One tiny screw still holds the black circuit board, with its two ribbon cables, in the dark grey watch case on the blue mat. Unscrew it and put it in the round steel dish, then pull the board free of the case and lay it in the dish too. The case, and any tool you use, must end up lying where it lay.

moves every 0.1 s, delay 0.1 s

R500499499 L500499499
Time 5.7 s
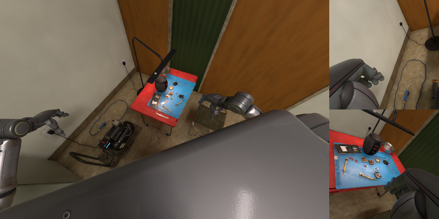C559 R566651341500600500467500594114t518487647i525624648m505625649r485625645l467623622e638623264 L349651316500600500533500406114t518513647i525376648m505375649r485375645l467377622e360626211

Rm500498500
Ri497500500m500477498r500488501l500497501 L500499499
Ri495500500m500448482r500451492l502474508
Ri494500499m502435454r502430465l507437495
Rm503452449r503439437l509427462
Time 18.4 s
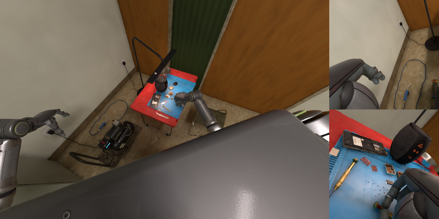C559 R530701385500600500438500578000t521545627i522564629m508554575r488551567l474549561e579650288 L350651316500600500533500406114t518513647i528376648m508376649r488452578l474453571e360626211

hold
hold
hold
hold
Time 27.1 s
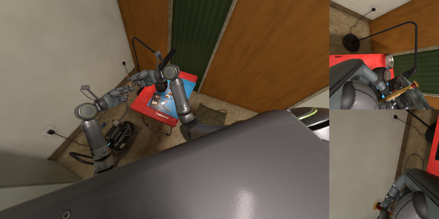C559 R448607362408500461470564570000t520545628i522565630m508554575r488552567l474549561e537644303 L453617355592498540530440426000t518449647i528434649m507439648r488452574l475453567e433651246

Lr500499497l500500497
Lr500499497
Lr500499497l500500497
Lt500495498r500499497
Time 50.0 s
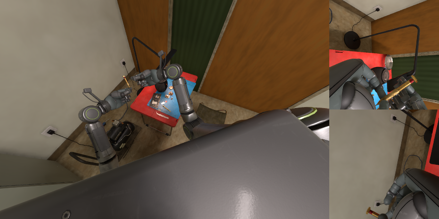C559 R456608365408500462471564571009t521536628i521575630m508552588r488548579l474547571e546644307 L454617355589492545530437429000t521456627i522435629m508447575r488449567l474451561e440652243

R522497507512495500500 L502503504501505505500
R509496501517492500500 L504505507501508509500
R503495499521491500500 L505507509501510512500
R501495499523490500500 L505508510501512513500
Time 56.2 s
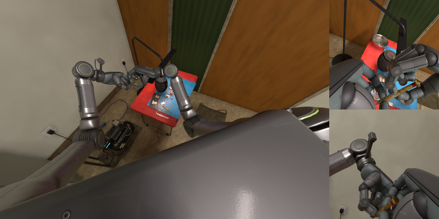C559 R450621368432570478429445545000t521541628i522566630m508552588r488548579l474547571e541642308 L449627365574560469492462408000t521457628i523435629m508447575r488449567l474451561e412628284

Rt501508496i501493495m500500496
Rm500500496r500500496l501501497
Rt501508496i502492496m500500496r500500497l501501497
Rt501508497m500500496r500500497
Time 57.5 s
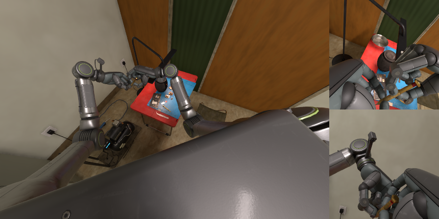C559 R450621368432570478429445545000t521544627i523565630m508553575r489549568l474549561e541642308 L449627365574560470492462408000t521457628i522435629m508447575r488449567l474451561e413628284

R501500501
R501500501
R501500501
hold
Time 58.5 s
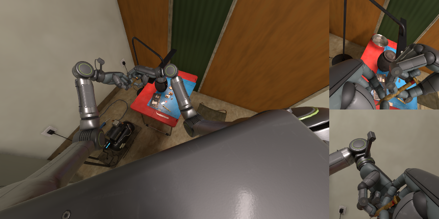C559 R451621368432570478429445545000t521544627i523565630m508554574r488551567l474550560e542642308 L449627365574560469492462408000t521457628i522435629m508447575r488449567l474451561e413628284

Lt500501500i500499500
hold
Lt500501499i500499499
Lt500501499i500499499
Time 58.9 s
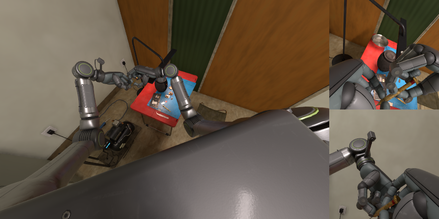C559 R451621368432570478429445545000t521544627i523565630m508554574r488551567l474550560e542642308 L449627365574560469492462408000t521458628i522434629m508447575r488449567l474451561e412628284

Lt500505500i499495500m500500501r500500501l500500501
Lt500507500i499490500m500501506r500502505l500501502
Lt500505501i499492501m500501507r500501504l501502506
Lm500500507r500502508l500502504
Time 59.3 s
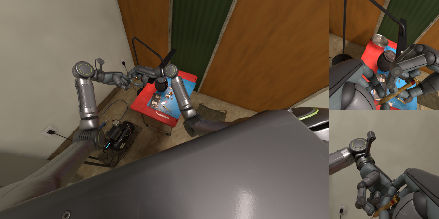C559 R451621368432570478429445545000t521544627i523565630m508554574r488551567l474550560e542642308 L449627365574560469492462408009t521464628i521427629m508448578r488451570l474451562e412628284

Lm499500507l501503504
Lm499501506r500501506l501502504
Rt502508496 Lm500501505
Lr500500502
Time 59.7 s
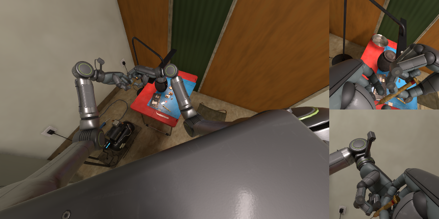C559 R451621368432570478429445545000t521544627i523565630m508554574r488551567l474550560e542642308 L449627365574560469492462408011t521465628i521424630m507448586r488452577l475455568e412628284

Ll500499501
Ll500499501
Ll500499501
Ll500500501
Ll500500501
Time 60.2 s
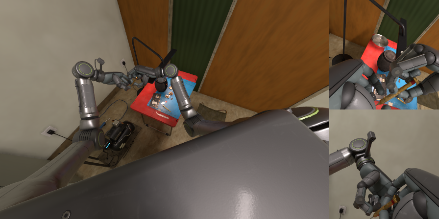C559 R451621368432570478429445545000t521544627i523565630m508554574r488551567l474550560e542642308 L449627365574560469492462408011t521465628i521424630m508449588r488452578l475454570e412628284

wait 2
L491491503
L481484507
L472476511
L469474512
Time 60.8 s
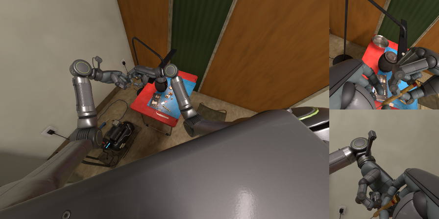C559 R451621368432570478429445545000t521544627i523565630m508554574r488551567l474550560e542642308 L445623367574560469492462408011t521465628i521424630m508449588r488452578l474454571e408625286

L471476511
L476479509
L485486506
L492492503
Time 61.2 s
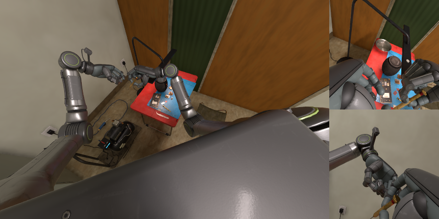C559 R451621368432570478429445545000t521544627i523565630m508554574r488551567l474550560e542642308 L437617370574560469492462408011t521465628i521424630m508449588r488452578l474454571e400619289

hold
hold
hold
R516499493
R532499487
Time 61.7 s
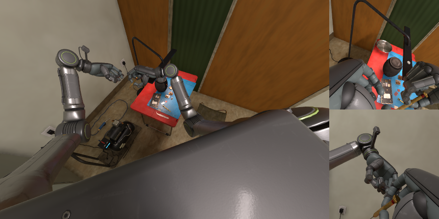C559 R451621368432570478429445545000t521544627i523565630m508554574r488551567l474550560e542642308 L436616371574559469492462408011t521465628i521424630m508449588r488452578l474454571e399618290

R550499480
R561499475
R566500473
R567503475500501499500t503508497
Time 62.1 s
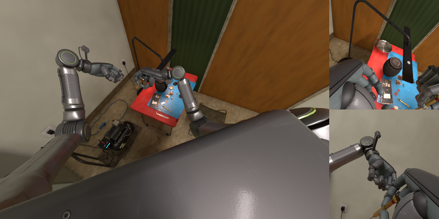C559 R465621363432570479430445545000t521544627i523565630m508554574r488551567l474550560e558646304 L436616371574559469492462408011t521465628i521424630m508449588r488452578l474454571e399618290

R561512490499504494500
R552524508498508489500
R543534525497511485500
R536540537496514482500
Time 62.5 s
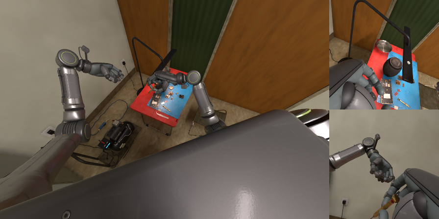C559 R483626361435574481429450549000t522544627i523565630m508554574r488551567l474550560e576646301 L436616371574560470492462408011t521465628i521424630m508449588r488452578l474454571e399618290

R534542542496516481500
R535541544497517480500
R538539544498517480500
R540538543498518480500
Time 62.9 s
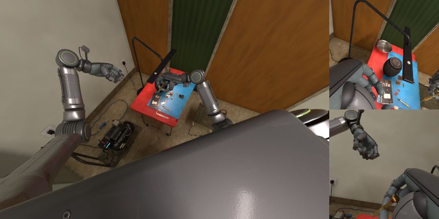C559 R495639374448584487430466563000t522544627i523565630m508554574r488551567l474550560e582643304 L436616371574560469492462408011t521465628i521424630m508449588r488452578l474454571e399618290

R543536542499518480500
R546534541499518480500
R549531540499518481500
R552529539500519481500
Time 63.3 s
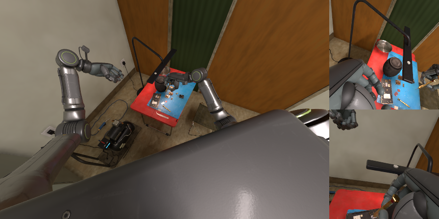C559 R509651387464593493437482576000t522544627i523565630m508554574r488551567l474550560e586641307 L436616371574560469492462408011t521465628i521424630m508449588r488452578l474454571e399618290

R554526537500519481500
R556524535500519481500
R558521534501519481500
R558522531501518481500
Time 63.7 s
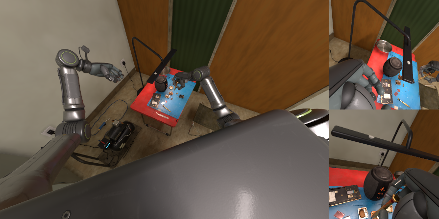C559 R526660399482598497451493587000t522544627i523565630m508554574r488551567l474550560e589638310 L436616371574560470492462408011t521465628i521424630m508449588r488452578l474454571e399618290

R549529525501515484500
R537537518501511488500
R522540511501507493500
R510537505
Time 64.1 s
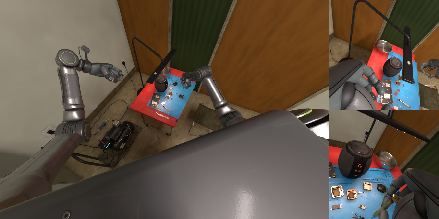C559 R540668406496600499463500593000t522544627i523565630m508554574r488551567l474550560e591637310 L436616371574560470492462408011t521465628i521424630m508449588r488452578l474454571e399618290

R503525501
hold
R500504499501500499500
R499500499
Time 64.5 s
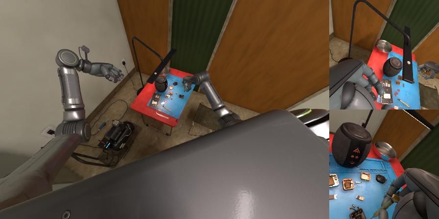C559 R544678407499600499466500594000t522544627i523565630m508554574r488551567l474550560e589639308 L436616371574560469492462408011t521465628i521424630m508449588r488452578l474454571e399618289

hold
hold
hold
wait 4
R500498500500504500500
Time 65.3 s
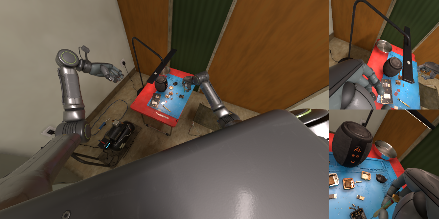C559 R543678407500600500466500594000t522544627i523565630m508554574r488551567l474550560e588640308 L436616371574560469492462408011t521465628i521424630m508449588r488452578l474454571e399618290

R500498500500509500500
R500499499500515500500
R500500499500520500500
R501501499500524500500
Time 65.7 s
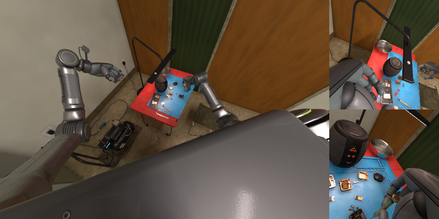C559 R543678408499600500478500598000t522544627i523565630m508554574r488551567l474550560e586641307 L436616371574560469492462408011t521465628i521424630m508449588r488452578l474454571e399618290

R501501499500526500500
R501500499500526499500
R501500498500526499500
R501500498500526499500
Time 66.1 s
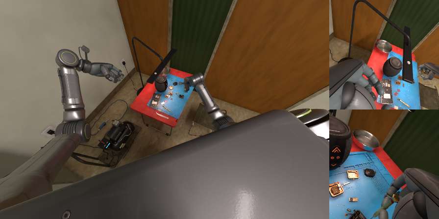C559 R544679407499600499505501600000t522544627i523565630m508554574r488551567l474550560e579643306 L436616371574560469492462408011t521465628i521424630m508449588r488452578l474454571e399618290

R501501498501527499500
R501501498500527499500
R501501498500527499500
R501500499500526499500t500508496
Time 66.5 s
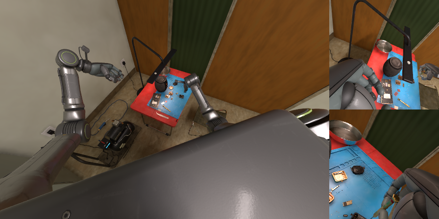C559 R544679407499600500533500594000t522544627i523565630m508554574r488551567l474550560e572644306 L436616371574560469492462408011t521465628i521424630m508449588r488452578l474454571e399618290

R500501498500526499500
R501501498500526499500
R500501498500526500500
R500500498500526500500
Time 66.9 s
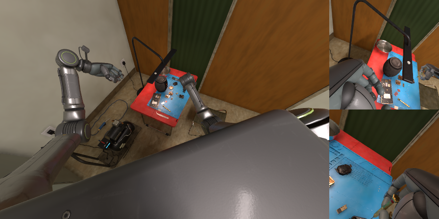C559 R545680407499600500558501581000t522544627i523565630m508554574r488551567l474550560e565644308 L436616371574560469492462408011t521465628i521424630m508449588r488452578l474454571e399618290

R500500498500526500500
R500501498500526499500
R500500499500526499500
R500501498500527499500
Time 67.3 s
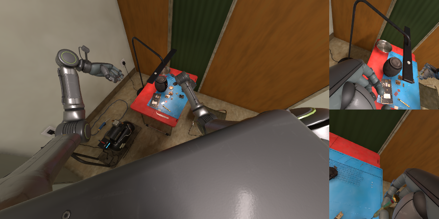C559 R545681406499600500578500562000t522544627i523565630m508554574r488551567l474550560e559642311 L436616371574560469492462408011t521465628i521424630m508449588r488452578l474454571e399618290

R500500498500527500500
R500501498500526500500
R500500498500526500500
R500501498499526499500
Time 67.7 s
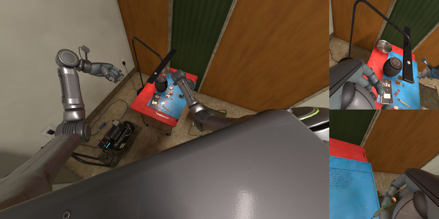C559 R545681406499600501591501541000t522544627i523565630m508554574r488551567l474550560e555640315 L436616371574560469492462408011t521465628i521424630m508449588r488452578l474454571e399618289

R499500498499526499500
R499500499499522499500
R499500499500518500500
R500499499500511500500
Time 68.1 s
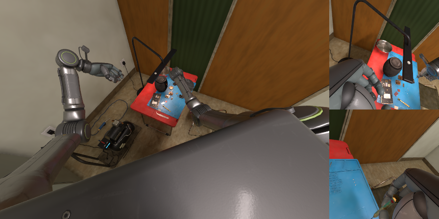C559 R545682406500600500599500516000t522544627i523565630m508554574r488551567l474550560e552636321 L436616371574560469492462408011t521465628i521424630m508449588r488452578l474454571e399618289

hold
hold
hold
hold
hold
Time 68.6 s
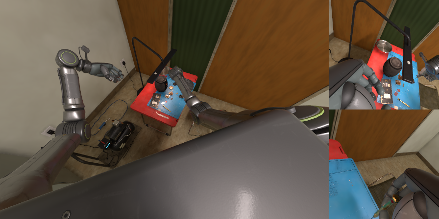C559 R545682405500600500600500509000t522544627i523565630m508554574r488551567l474550560e551634323 L436616371574560469492462408011t521465628i521424630m508449588r488452578l474454571e399618289

R498501500
R497503500
R496504500
R497505500
R498505500
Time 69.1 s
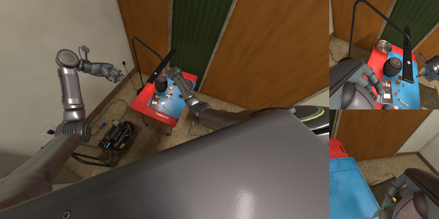C559 R544683406500600500600500509000t522544627i523565630m508554574r488551567l474550560e550634323 L436616371574560469492462408011t521465628i521424630m508449588r488452578l474454571e399618289

R499505499
R499504499
hold
R500502499
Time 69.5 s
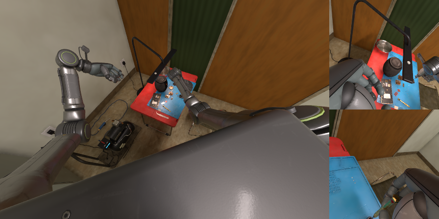C559 R543685406500600500600500509000t522544627i523565630m508554574r488551567l474550560e549634323 L436616371574560469492462408011t521465628i521424630m508449588r488452578l474454571e399618289

hold
R500501499
R500501499
hold
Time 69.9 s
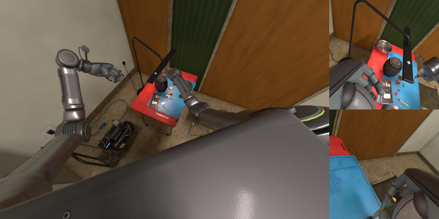C559 R543686406500600500600500509000t522544627i523565630m508554574r488551567l474550560e549634323 L436616371574560469492462408011t521465628i521424630m508449588r488452578l474454571e399618289

R500501500
hold
R500501499
R500501499
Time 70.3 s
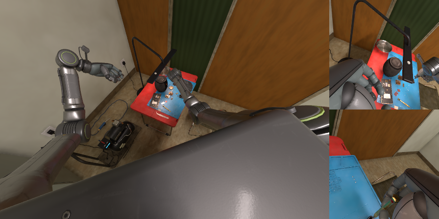C559 R543686406500600500600500509000t522544627i523565630m508554574r488551567l474550560e549634323 L436616371574560469492462408011t521465628i521424630m508449588r488452578l474454571e399618290

hold
R500499499
hold
hold
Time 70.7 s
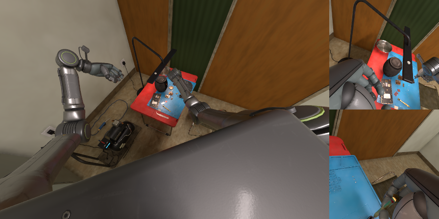C559 R543686406500600500600500509000t522544627i523565630m508554574r488551567l474550560e549634323 L436616371574560469492462408011t521465628i521424630m508449588r488452578l474454571e399618290

hold
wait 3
R500500500500491500500
R501500500500479500500
R501501501500467500500
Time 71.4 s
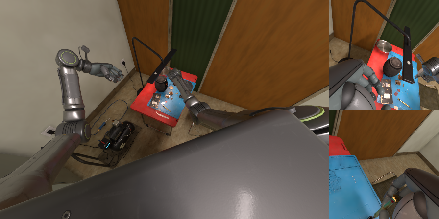C559 R543686406500600500600500510000t522544627i523565630m508554574r488551567l474550560e549634323 L436616371574560469492462408011t521465628i521424630m508449588r488452578l474454571e399618289

R501501501500460500500
R501501501500457500500
R500501501500457500500
R500502501501457500500
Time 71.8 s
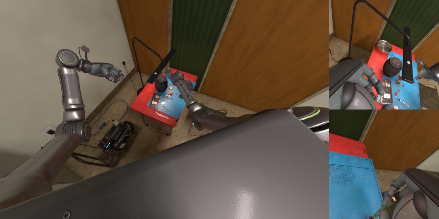C559 R544686407500600499586501550000t522544627i523565630m508554574r488551567l474550560e556641313 L436616371574560469492462408011t521465628i521424630m508449588r488452578l474454571e399618290

R500502501501457500500
R500502501501456500500
R500501500501456500500
R500501500501456500500
